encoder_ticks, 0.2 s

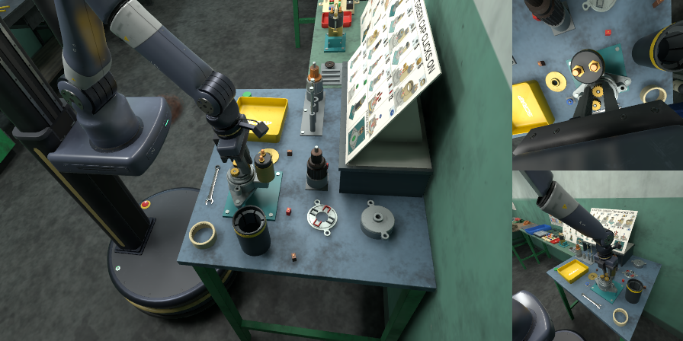R joints 16 35 98 3 39 -19, 484 -114 127, 13 -1 -99, 1 -100 1, 21. Torso joints 529. Base. Camera 705 -663 793, -22 61 -76, 97 17 -14
2229,2446,3163,2080,2497,1835,21,529,0,0,2048

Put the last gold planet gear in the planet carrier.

2230,2447,3163,2080,2497,1834,31,529,0,0,2048
